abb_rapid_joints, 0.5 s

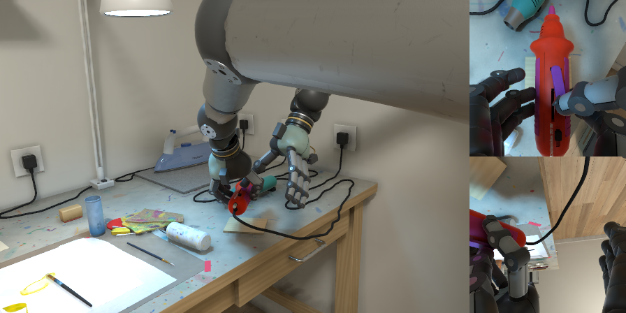R joints 106 35 -122 79 -34 40 -24, 649 -112 138, 2 63 -78, -100 6 3, 126, tips 0 -77 144, 23 74 147, 0 74 147, -23 74 147. L joints 100 -3 -127 50 -29 27 -166, 742 -109 104, 26 -46 -85, -88 -48 0, 35, tips 0 33 146, 23 -35 147, 0 -20 144, -23 -19 143. Torso joints 645. Camera 165 460 420, 69 -67 -27, -70 -71 -4
T_ROB_R: MoveAbsJ [105.9,35.2,-122.3,79.3,-33.5,40.4,-24.3], vmax, fine, tool0;
T_ROB_R: g_MoveTo 126.1;
T_ROB_R: Set_thumb [0.0,-77.2,144.1];
T_ROB_R: Set_index [23.0,73.6,146.7];
T_ROB_R: Set_middle [0.0,73.6,146.7];
T_ROB_R: Set_ring [-23.0,73.6,146.7];
T_ROB_L: MoveAbsJ [99.9,-3.3,-126.8,50.4,-29.2,27.5,-165.6], vmax, fine, tool0;
T_ROB_L: g_MoveTo 35.4;
T_ROB_L: Set_thumb [0.0,33.1,145.9];
T_ROB_L: Set_index [23.0,-35.1,146.5];
T_ROB_L: Set_middle [0.0,-20.0,144.1];
T_ROB_L: Set_ring [-23.0,-18.6,143.3];
Set_torso [645.3];

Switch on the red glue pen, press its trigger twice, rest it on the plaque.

T_ROB_R: MoveAbsJ [108.4,35.4,-122.5,78.1,-36.0,43.9,-24.5], vmax, fine, tool0;
T_ROB_R: Set_thumb [0.0,-74.1,145.3];
T_ROB_L: MoveAbsJ [100.2,-3.2,-126.6,50.7,-29.3,27.6,-165.5], vmax, fine, tool0;
T_ROB_L: g_MoveTo 20.3;
T_ROB_L: Set_thumb [0.0,6.6,137.3];
T_ROB_L: Set_index [23.0,-35.2,146.5];
T_ROB_L: Set_middle [0.0,-0.7,136.7];
T_ROB_L: Set_ring [-23.0,-0.1,135.4];
